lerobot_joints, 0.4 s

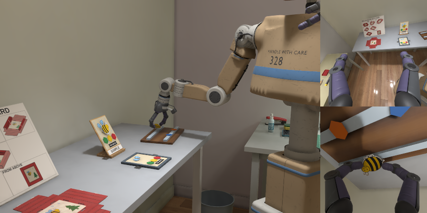R joints 8 20 62 82 -10 -86 -74, 225 -702 42, 10 -27 -96, 93 36 -1, 41, tips 0 -32 130, 0 26 131. L joints 95 71 -24 142 -79 19 -148, 347 235 537, 67 -58 -46, -71 -67 -21, 126, tips 0 75 146, 0 -74 147. Torso joints 632. Base. Camera 1108 801 484, -51 -84 -19, -86 52 0
{"right_j1.pos": 7.8, "right_j2.pos": 20.2, "right_j3.pos": 62.0, "right_j4.pos": 81.7, "right_j5.pos": -10.4, "right_j6.pos": -86.2, "right_j7.pos": -74.3, "right_grip.pos": 33, "right_thumb_x.pos": 0.0, "right_thumb_y.pos": -31.9, "right_thumb_z.pos": 130.3, "right_index_x.pos": 0.0, "right_index_y.pos": 26.1, "right_index_z.pos": 130.5, "left_j1.pos": 94.7, "left_j2.pos": 71.3, "left_j3.pos": -24.2, "left_j4.pos": 141.7, "left_j5.pos": -79.2, "left_j6.pos": 19.0, "left_j7.pos": -148.0, "left_grip.pos": 100, "left_thumb_x.pos": 0.0, "left_thumb_y.pos": 74.6, "left_thumb_z.pos": 146.0, "left_index_x.pos": 0.0, "left_index_y.pos": -74.1, "left_index_z.pos": 146.5, "t1.pos": 632.4, "forward.pos": 0.0, "left.pos": 0.0, "turn_left.pos": 0.0}

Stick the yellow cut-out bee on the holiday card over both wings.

{"right_j1.pos": 0.4, "right_j2.pos": 14.5, "right_j3.pos": 48.1, "right_j4.pos": 96.1, "right_j5.pos": -4.1, "right_j6.pos": -84.2, "right_j7.pos": -62.9, "right_grip.pos": 31, "right_thumb_x.pos": 0.0, "right_thumb_y.pos": -31.6, "right_thumb_z.pos": 129.4, "right_index_x.pos": 0.0, "right_index_y.pos": 24.4, "right_index_z.pos": 130.0, "left_j1.pos": 94.7, "left_j2.pos": 71.3, "left_j3.pos": -24.2, "left_j4.pos": 141.7, "left_j5.pos": -79.2, "left_j6.pos": 19.0, "left_j7.pos": -148.0, "left_grip.pos": 100, "left_thumb_x.pos": 0.0, "left_thumb_y.pos": 74.6, "left_thumb_z.pos": 146.0, "left_index_x.pos": 0.0, "left_index_y.pos": -74.1, "left_index_z.pos": 146.5, "t1.pos": 632.4, "forward.pos": -0.1, "left.pos": 0.1, "turn_left.pos": 0.0}
